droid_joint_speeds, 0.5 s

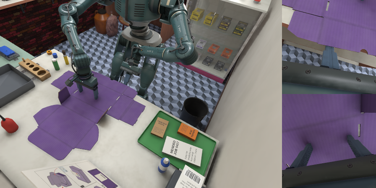R joints 81 2 -101 55 88 -74 53, 548 -1 815, 2 0 -100, 0 -100 0, 90. L joints 73 35 -122 130 12 -83 114, 372 121 796, 65 -2 -76, -2 -100 0, 0. Torso joints 380. Base. Camera 977 467 1495, -62 -25 -74, -45 89 8

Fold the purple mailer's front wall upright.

[0.00, 0.00, 0.00, -0.01, 0.00, 0.00, 0.00, 0.18, 0.20, 0.08, 0.14, 0.10, 0.29, 0.04, -0.15, 1.00, 0.001, 0.000, 0.000, 0.000]
